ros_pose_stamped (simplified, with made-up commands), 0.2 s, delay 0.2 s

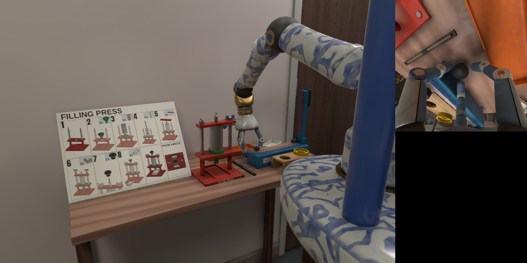R 598 65 759, -16 -5 -99, 69 -72 -7, 45, tips 0 -31 147, 26 15 147, -27 15 147. Base. Camera -376 473 1137, 94 -19 -27, -21 -98 -3
pose: {position: {x: 0.5975, y: 0.0648, z: 0.7590}, orientation: {x: -0.924, y: -0.374, z: 0.082, w: 0.007}}
gripper: {position: 0.0452}
thumb: {thumb_x: 0.0000, thumb_y: -0.0306, thumb_z: 0.1468}
index: {index_x: 0.0265, index_y: 0.0154, index_z: 0.1467}
middle: {middle_x: -0.0265, middle_y: 0.0150, middle_z: 0.1468}
base: {forward: 0.0000, left: 0.0000, turn_left: 0.000}

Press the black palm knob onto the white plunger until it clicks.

pose: {position: {x: 0.5972, y: 0.0644, z: 0.7505}, orientation: {x: -0.924, y: -0.374, z: 0.081, w: 0.006}}
gripper: {position: 0.0456}
thumb: {thumb_x: 0.0000, thumb_y: -0.0305, thumb_z: 0.1467}
index: {index_x: 0.0264, index_y: 0.0157, index_z: 0.1471}
middle: {middle_x: -0.0268, middle_y: 0.0157, middle_z: 0.1468}
base: {forward: 0.0002, left: 0.0001, turn_left: 0.000}
